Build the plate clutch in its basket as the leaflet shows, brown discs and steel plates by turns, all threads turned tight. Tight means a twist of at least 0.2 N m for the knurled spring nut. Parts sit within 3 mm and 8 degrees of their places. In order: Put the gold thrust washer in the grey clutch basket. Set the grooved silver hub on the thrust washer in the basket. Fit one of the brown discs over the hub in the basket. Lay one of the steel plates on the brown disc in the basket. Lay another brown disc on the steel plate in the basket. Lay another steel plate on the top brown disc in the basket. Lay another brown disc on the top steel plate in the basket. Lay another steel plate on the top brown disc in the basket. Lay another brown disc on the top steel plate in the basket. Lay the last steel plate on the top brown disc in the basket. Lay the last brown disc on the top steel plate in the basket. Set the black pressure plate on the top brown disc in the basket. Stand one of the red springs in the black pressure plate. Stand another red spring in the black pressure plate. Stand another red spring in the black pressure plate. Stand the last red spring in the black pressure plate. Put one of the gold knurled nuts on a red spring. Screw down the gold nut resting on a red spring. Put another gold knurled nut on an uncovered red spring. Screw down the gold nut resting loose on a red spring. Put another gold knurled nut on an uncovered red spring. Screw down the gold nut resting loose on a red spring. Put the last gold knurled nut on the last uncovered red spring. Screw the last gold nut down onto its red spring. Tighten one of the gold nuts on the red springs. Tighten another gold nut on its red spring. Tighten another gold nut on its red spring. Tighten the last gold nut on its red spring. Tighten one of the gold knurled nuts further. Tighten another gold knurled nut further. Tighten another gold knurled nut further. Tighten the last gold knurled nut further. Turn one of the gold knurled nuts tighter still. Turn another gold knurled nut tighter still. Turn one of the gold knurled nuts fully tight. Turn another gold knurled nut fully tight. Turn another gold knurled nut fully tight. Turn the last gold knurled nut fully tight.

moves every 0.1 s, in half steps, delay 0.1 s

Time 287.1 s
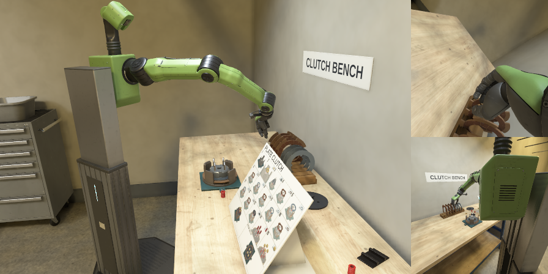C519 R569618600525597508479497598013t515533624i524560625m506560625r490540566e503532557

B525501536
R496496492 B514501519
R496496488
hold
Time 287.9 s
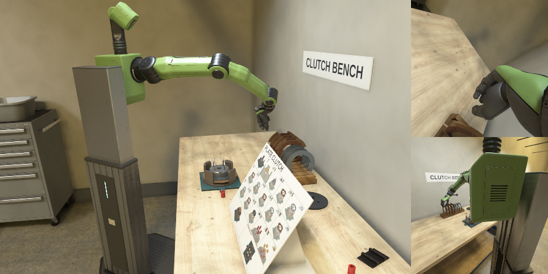C519 R573618623524596511470497595013t515533624i524560625m506560625r490540566e514533580

hold
hold
R506496484500506504500
R514494470500512506500
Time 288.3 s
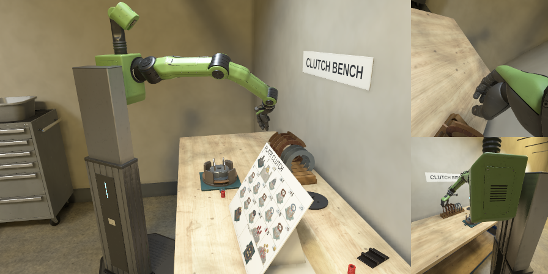C519 R573618623524596511470497595013t515533624i524560625m506560625r490540566e514533580

R520498464500516504500
R520506468500516498500
R518516480500514490500
R516522494500510484500
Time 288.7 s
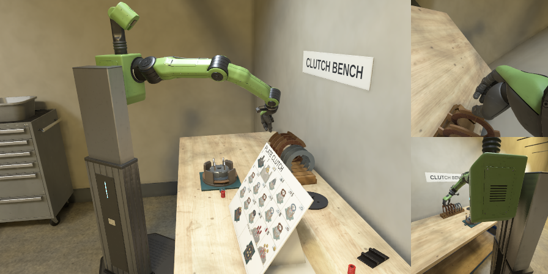C519 R577618616524597508481496598013t515533624i524560625m506560625r490540566e514534578

R512522502500506484500
R508518502500504486500
R506510500
R502502500
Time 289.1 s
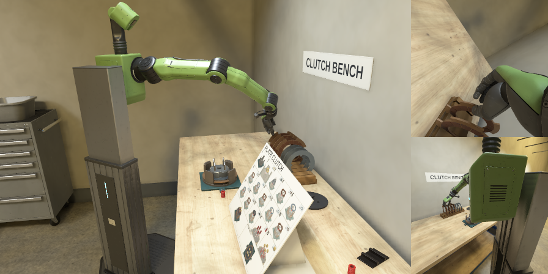C519 R580622616534594507485498599013t515533624i524560625m506560625r490540566e512537575

hold
hold
R502504502500500494500
R506508502502500490500
R506512500502502488500
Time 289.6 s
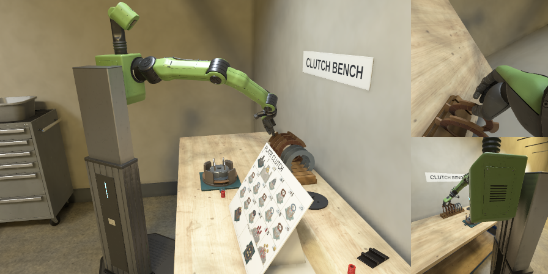C519 R581623616537593507485498599013t515533624i524560625m506560625r490540566e512537574

R506512500502502488500
R506512502500500486500
R506510504500500486500
R506510504500502488500
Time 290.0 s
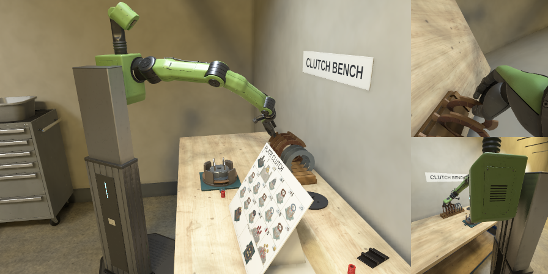C519 R582625616545589508485499599013t515533624i524560625m506560625r490540566e511540572

R504510502500502488500
hold
hold
hold
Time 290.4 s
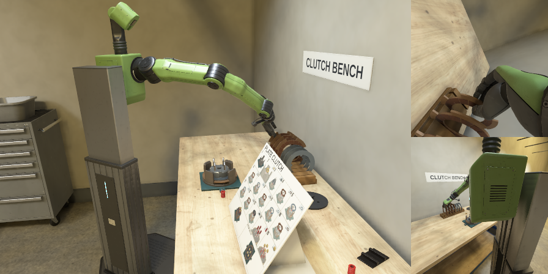C519 R583627616551586507486500599013t515533624i524560625m506560625r490540566e510542570

Rt500505500i500496500m500495500
hold
Rt500505500i500496500m500495500
R500500500t500505500i500496500m500495500
Rt500505500i500496500m500495500
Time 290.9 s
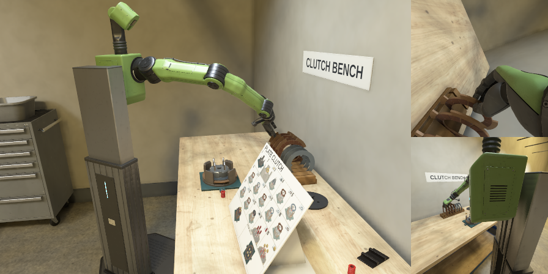C519 R583627616551586507486500599003t515538625i524556625m506555626r490540566e510542570

Rt500500499i500495500m500499499
Rt501507498i499499499m500497498
Rt502516494i498496497m499493496r500500498
Rt502524491i498492496m499490495r500500497
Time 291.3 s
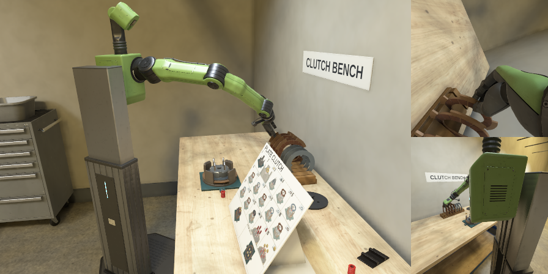C519 R583627616551586507486500599000t515539625i524554625m507553625r490540566e510542570

Rt502524490i498490496m499489494r500500497
Rm499488494r500500497
Rr500500497
Rr500500497
Rr500500497
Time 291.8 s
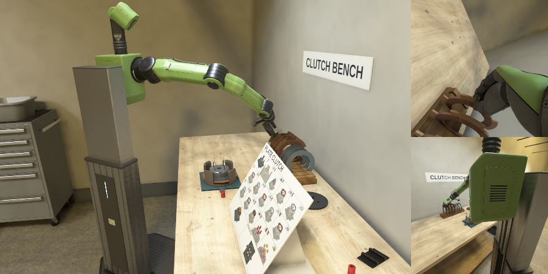C519 R583627616551586507486500599000t515541624i524554625m507553625r490540561e510542570

hold
R502492500500500502500r500501498
R508478500498500508500
R512464500498502512500
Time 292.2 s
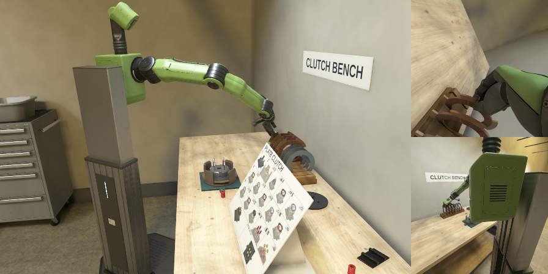C519 R584626616551586507486499599000t515541624i524554625m507553625r490540558e510542570

R512458502498502516500r500501499
R512452502498500516500
R514442502498500516500
R518432502498500514500r500501499
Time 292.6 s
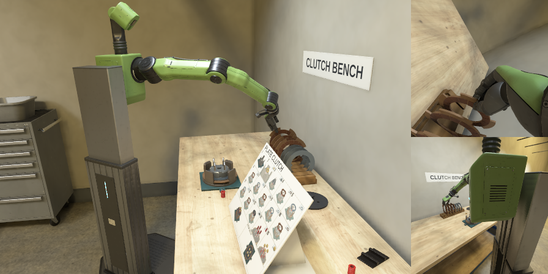C519 R586619616541591506487499599000t515540624i524554625m507553626r490542557e513536575

R518424504498498512500
R510434510500484500500
R500458518504466482500
R492482524508454468500
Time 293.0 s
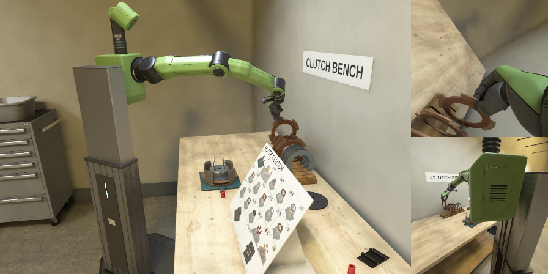C519 R589604617534594507482499598000t515541624i524554625m507553625r490543556e515530581

R486494528510450462500
R482498530510448460500
R480502532510450460500
R478502534510450458500
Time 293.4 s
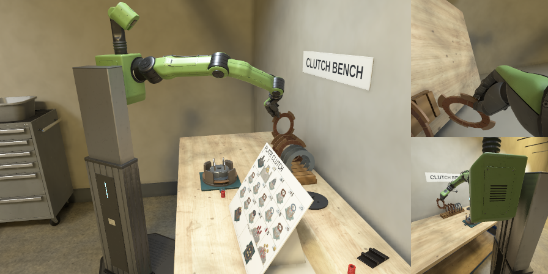C519 R587602624550582528449502586000t515541624i524554625m507553626r490543556e514531578

R474502536510450458500
R472500536512450456500
R470498538512452456500
R468498538512452456500
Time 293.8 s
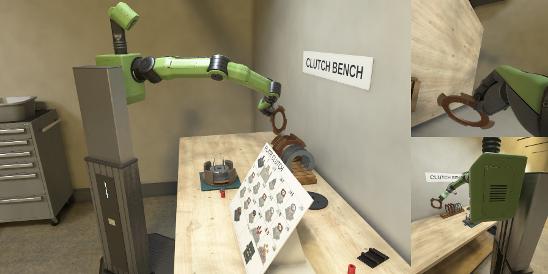C519 R583602632558562553425516564000t515541624i524554625m507553626r490543556e513534576

R464496538512452456500
R462494538512452456500
R458494538512452456500
R456492540514454456500
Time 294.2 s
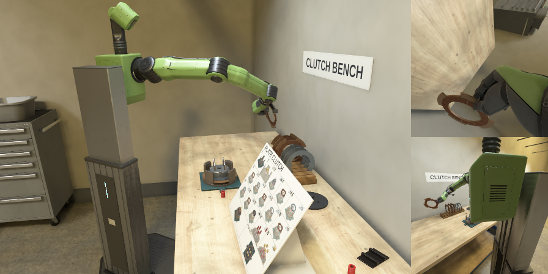C519 R575600641551539576415538538000t515541624i524554625m507553626r490543556e512535575

R454490540514454456500
R452488540514452456500
R448486540514452456500
R446484542514452456500
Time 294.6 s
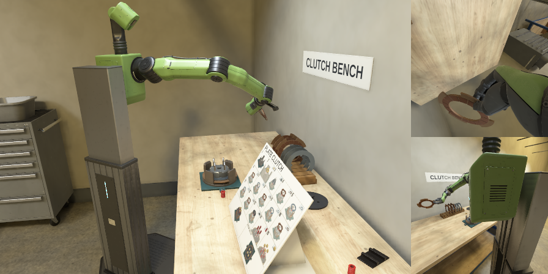C519 R565598650531518593422562514000t515541624i524554625m507553626r490543556e513535575

R444484542512452456500
R442482544512452458500
R442480546514452458500
R440476550514452458500
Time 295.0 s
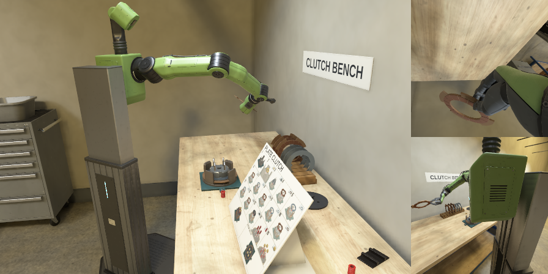C519 R553594659500504600443582497000t515540624i524554625m507553626r490543556e514530579

R438476550514452458500
R436474552514452458500
R434474552514452458500
R434474550514452458500
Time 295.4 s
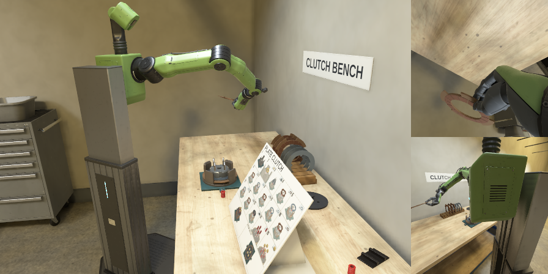C519 R538589670466500594474596491000t515540624i524554625m507553625r490543556e515523585

R436476546514454460500
R444480538512462468500
R456484526510472476500
R472490514506482486500
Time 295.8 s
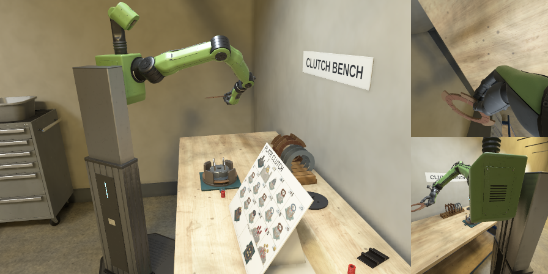C519 R524585679438506578504600496000t515540624i524554625m507553625r490543556e515513594

hold
hold
hold
hold
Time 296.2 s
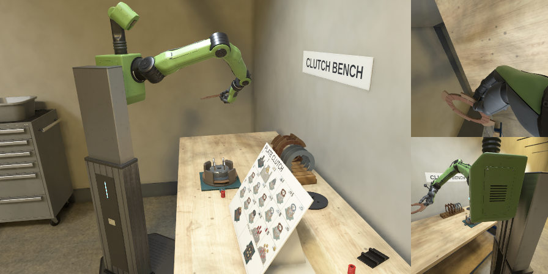C519 R521584681432508573511599499000t515540624i524554625m507553625r490543556e515511596

hold
R500498500
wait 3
R500494500
R498482500e500486498
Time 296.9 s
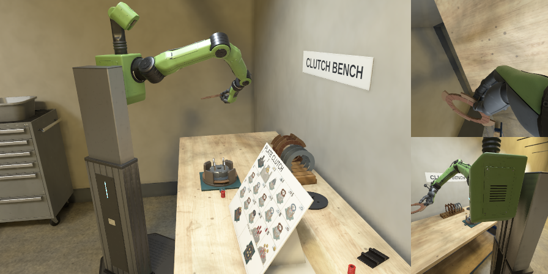C519 R521583681433508573510599499000t515540624i524554625m507553625r490543556e515511596

R498470498e500472498
R498466498e500468498
R498478498e500480498
hold
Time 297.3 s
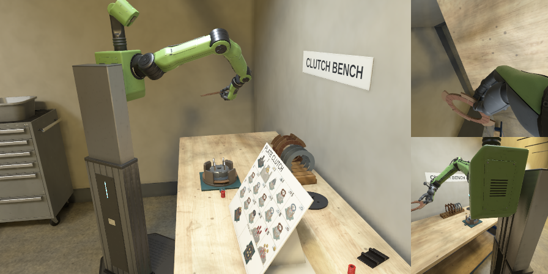C519 R521578681432508573510599499000t515540624i524554625m507553625r490543556e515506596

Ri498492497
hold
hold
hold
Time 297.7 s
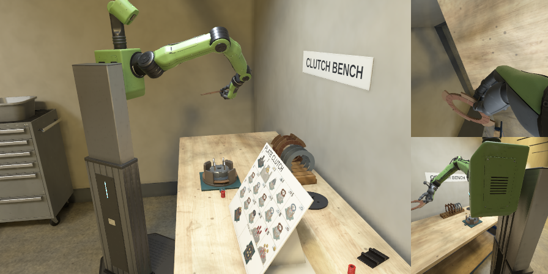C519 R521578681433508573510599499000t515540624i524554625m507553625r490543556e515505596

R500510478504498506500
R504524454506496512500
R508538428510494520500
R508544412514494522500
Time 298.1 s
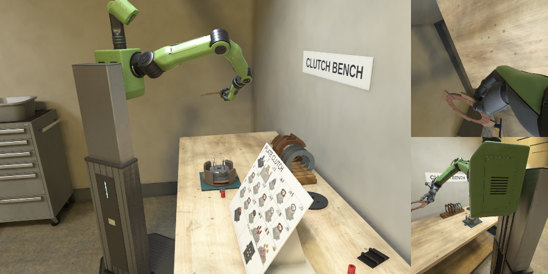C519 R521580676431504573506600501000t515540624i524554625m507553625r490543556e516509593

R504546402516496522500
R500544400516498520500
R498542400516500518500
R498540398516502516500
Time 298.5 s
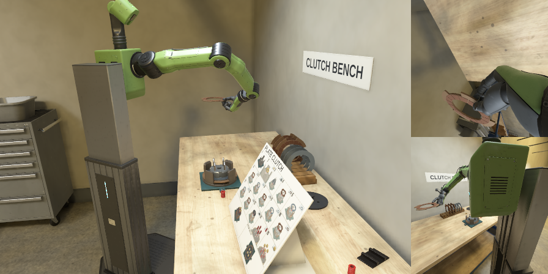C519 R523589657430486570491599511000t515540624i524554625m507553625r490543556e515523582

R498538396514504514500
R496538396512508514500
R494536396510510512500
R492534398510512508500
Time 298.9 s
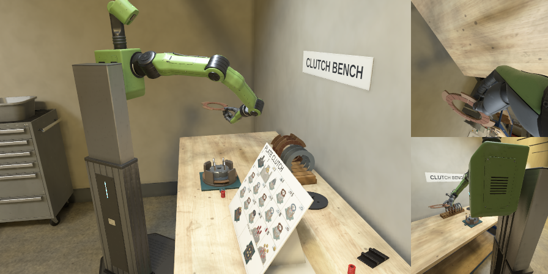C519 R523597635435472571482596521000t515540624i524554625m507553625r490543556e510535571

R492534398508514506500
R490534398504516506500
R490534396502518504500
R490532396500520502500
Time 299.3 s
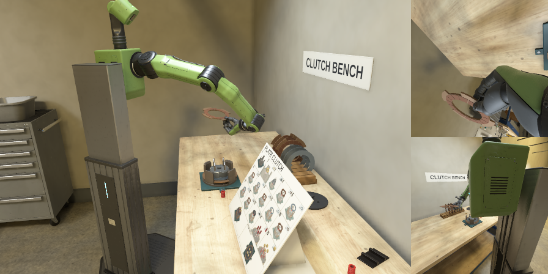C519 R522604614445465576480594528000t515540624i524554625m507553625r490543556e503544561

R490532396498522500500
R488532396496522498500
R486532396492524498500
R484530396490524496500
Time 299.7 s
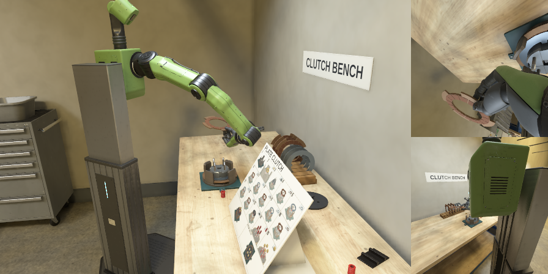C519 R520611592458467584484594529000t515540624i524554625m507553625r490543556e494551552

R484530398488526496500
R482532400488528494500t500523490
R476534400488530494500
R472536402486530494500
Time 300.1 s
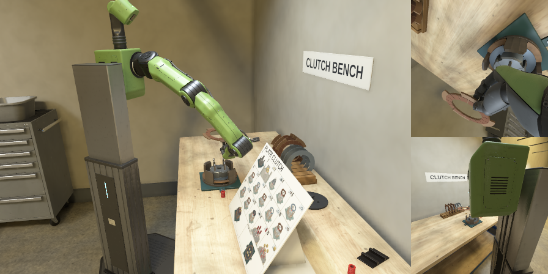C519 R518618570474476593493597523000t515540624i524554625m507553625r490543556e485556546

R468538410486530492500
R466540422488528492500
R470536446490522494500
R478530468492516496500
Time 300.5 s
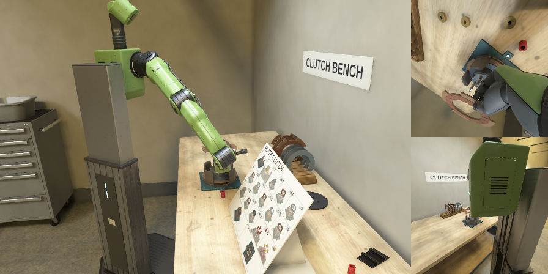C519 R512627551494487599502599514000t515540624i524554625m507553625r490543556e474564542

R488518488
R496506498
hold
R500500500
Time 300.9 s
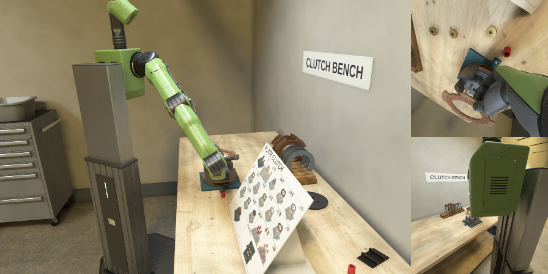C519 R509631547501490600505599510000t515540624i524554625m507553625r490543556e470566541

R498502500500500500500
R498520500496504498500
R496538500490508496500
R496544502488508496500
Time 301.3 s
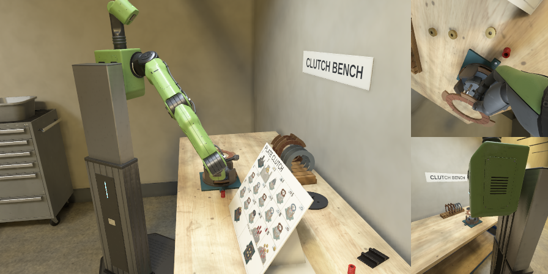C519 R509633547502492600506600508000t515540624i524554625m507553625r490543556e470567541

R494540500488506498500
R494534500490504498500
R496526500490504498500
R500520500492502498500
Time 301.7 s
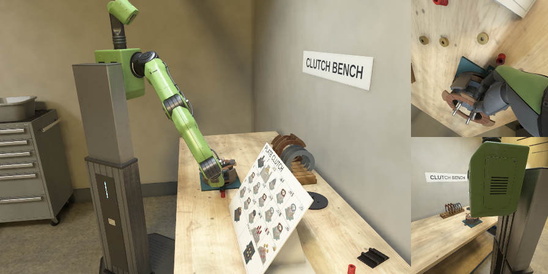C519 R508642547507500600508600499000t515540624i524554625m507553625r490543556e467568540

R500514502494502498500
R500514502494502498500
R500512500494502500500
R498512500492502500500
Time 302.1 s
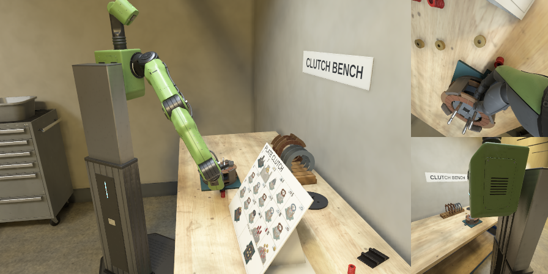C519 R508646547508505600510599494000t515540624i524554625m507553625r490543556e467567540

R500512500
R498506500496500498500
hold
R500498498
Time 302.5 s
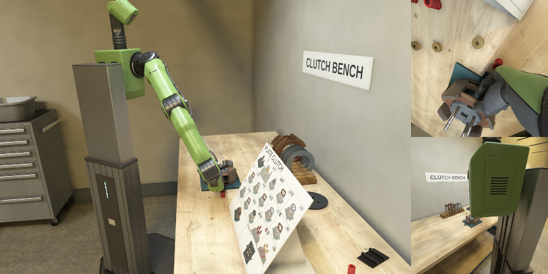C519 R508648547509509599510599490000t515540624i524554625m507553625r490543556e466567539

hold
Rt500518493i499494497m499492496
Rt500506498i500498499m499497499
R498496500500500500500t500499500i500501500m500501500
Rt500498500i500502500m500502500
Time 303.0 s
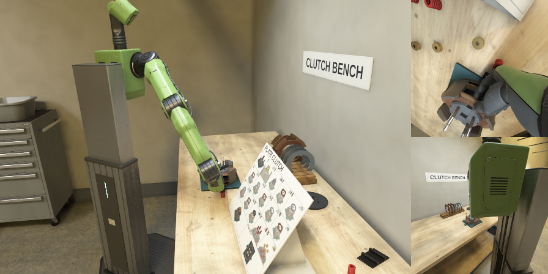C519 R508648547509509599510599490000t515539625i524555625m507553625r490543556e466567539

R500496496t500497500i500503500m500503500
R500498486500504498500t500496500i500504500m500504500
R500498474500508498500t500495500i500505500m500505500r500498504
R498500470500512498500i499505500r500497506
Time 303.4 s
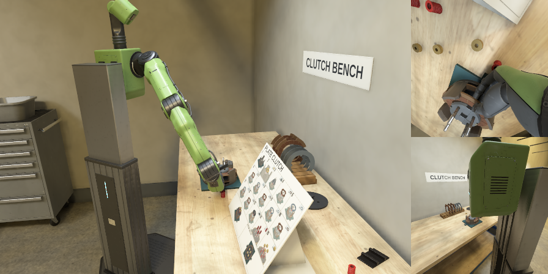C519 R508648545511510599511599489008t515535625i524559625m507558626r490543556e466567539

R498498472502510498500i499503500r500498507
R498498482500506498500i500499500m499500499r500500506
Rm499500500r500500504
hold
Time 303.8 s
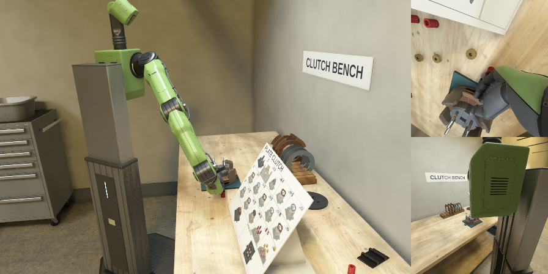C519 R508647540516509598511599489013t515533625i524562625m506560625r490540565e465571541

R498500502
R498496504502500502500
R494478510510498510500
R492456520520496520500
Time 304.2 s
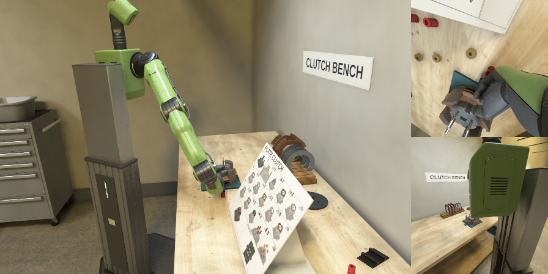C519 R508647540516508598510599490013t515533625i524561625m506560626r490540566e465571541

R494440534530498536500
R500436542534502550500
R504436546534502558500
R506440546530502560500
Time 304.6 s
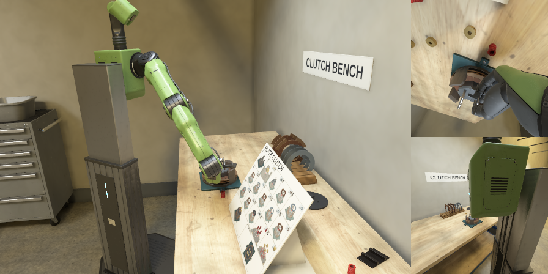C519 R508634547516491598481598512013t515533625i524561625m506560626r490540566e468566540

R504444546526500564500
R504448546522498564500
R516458554516496562500
R532472566512496558500
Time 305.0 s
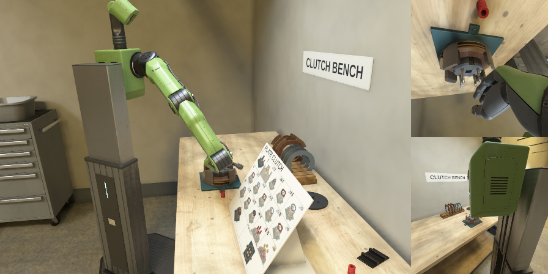C519 R510623556523483596441576528013t515533625i524561625m506560626r490540566e473562541

R550490578506498546500
R562502584502502536500
R570508588500506530500
R570510586498510528500
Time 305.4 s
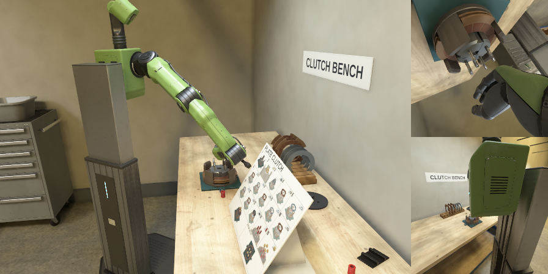C519 R521622573528487595420552531013t515533625i524561625m506560626r490540566e481562546

R570514584496516526500
R572520580494520526500
R576522578494526528500
R580520578496530530500
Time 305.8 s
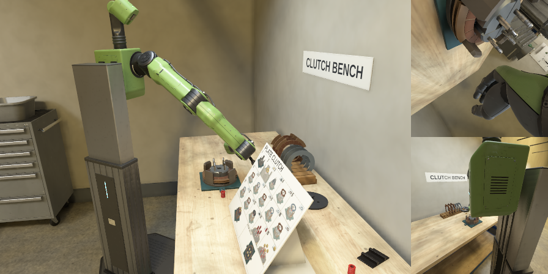C519 R536625590541496591416537540013t515533625i524561625m506560626r490540566e487565552

R582518576498532530500
R582512574500534532500
R584508574502536534500
R586502574506538536500
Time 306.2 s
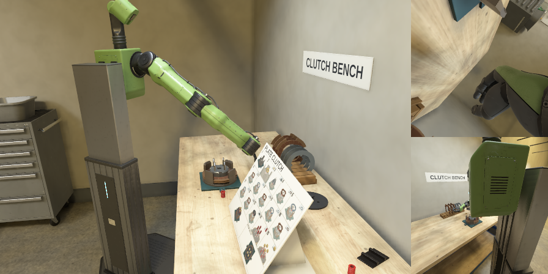C519 R554628606561508579421519559013t515533625i524561625m506560626r490540566e490569558

R586498572510540538500
R588494572512542540500
R588488570516544542500
R588484568522544544500
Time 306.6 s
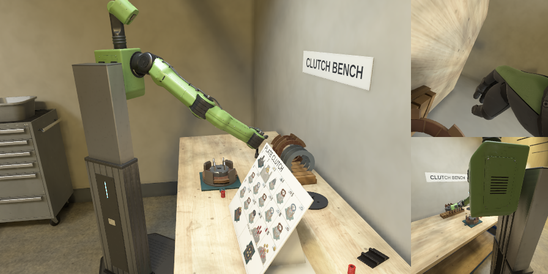C519 R573628621577523560440494580013t515533625i524561625m506560626r490540566e494573566

R584488560524546544500
R580492552524548542500
R574494544524550542500
R568496540526550542500
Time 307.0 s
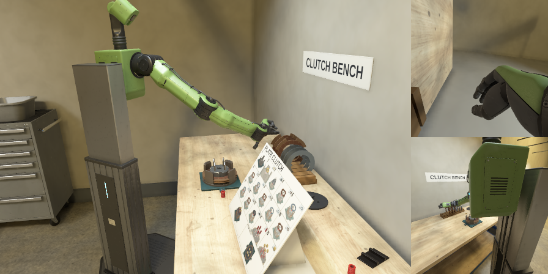C519 R591625632584540538476465590013t515533625i524561625m506560626r490540566e497577575

R560496538530548542500
R554494538532546542500
R550492536532546540500
R546490536534544540500
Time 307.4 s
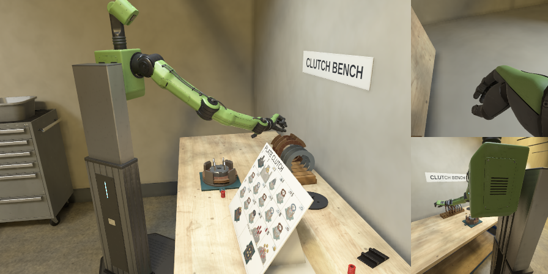C519 R603625639578559521519445581013t515533625i524561625m506560626r490540566e499580585

R540488538536544538500
R534486538538544538500
R530482538538544538500
R524480538538542538500
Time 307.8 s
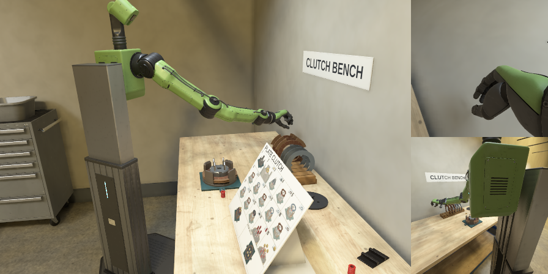C519 R610622646565574516558438552013t515533625i524561625m506560626r490540566e502580596

R520476540540542536500
R514472542540542536500
R510468542540542536500
R504466542540542536500
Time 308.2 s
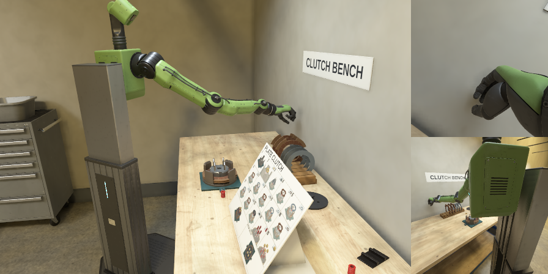C519 R613618655549584522584447513013t515533625i524561625m506560626r490540566e504579607

R500462540540542534500
R498456538540544534500
R498446530538546532500
R498436520538546532500
